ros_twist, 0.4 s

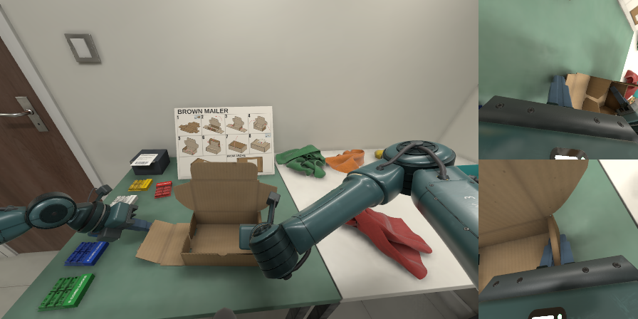R 397 -86 22, 68 -7 -73, -10 -100 0, 9. L 430 233 20, 32 -55 -77, -7 -83 56, 0. Base. Camera 118 -7 432, 85 -6 -52, -8 -100 0

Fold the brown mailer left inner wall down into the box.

right_twist: {linear: {x: 0.000, y: 0.000, z: 0.000}, angular: {x: 0.00, y: 0.00, z: 0.00}}
right_gripper: {position: 0.000}
left_twist: {linear: {x: -0.010, y: -0.052, z: 0.029}, angular: {x: -0.24, y: -0.25, z: 0.19}}
left_gripper: {position: 0.020}
cmd_vel: {linear: {x: 0.000, y: 0.000}, angular: {z: 0.000}}
